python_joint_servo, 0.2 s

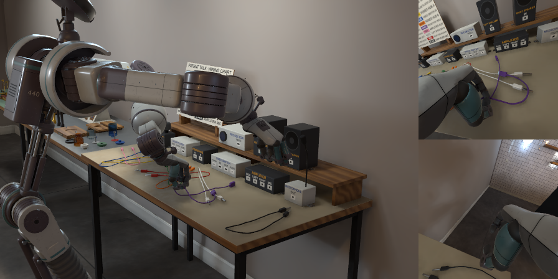R joints 117 79 -113 123 -131 97 -38, 576 -512 1040, 26 0 -97, -1 -100 0, 20, tips 24 30 133, 25 87 135, 9 54 93. L joints 98 14 -123 123 -147 92 -28, 479 -83 841, 8 -19 -98, -91 -42 0, 0, tips 24 -50 132, 28 -63 134, 8 -56 78. Torso joints 523. Base. Camera -589 -1731 1571, 57 78 -26, 81 -59 0
right.servo_j([2.035, 1.371, -1.965, 2.150, -2.281, 1.689, -0.668])
right.gripper.move(0.020)
right.move_thumb(0.024, 0.030, 0.133)
right.move_index(0.025, 0.087, 0.135)
right.move_middle(0.009, 0.054, 0.093)
left.servo_j([1.718, 0.239, -2.149, 2.149, -2.573, 1.600, -0.483])
left.gripper.move(0.000)
left.move_thumb(0.024, -0.050, 0.132)
left.move_index(0.028, -0.063, 0.134)
left.move_middle(0.008, -0.056, 0.078)
torso.move(0.523)
base.move(0.000, 0.000, 0.000)

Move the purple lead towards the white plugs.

right.servo_j([2.038, 1.373, -1.963, 2.151, -2.281, 1.690, -0.669])
right.move_thumb(0.024, 0.029, 0.133)
left.servo_j([1.668, 0.204, -2.198, 2.164, -2.621, 1.641, -0.418])
left.move_thumb(0.029, -0.075, 0.116)
left.move_index(0.034, -0.040, 0.117)
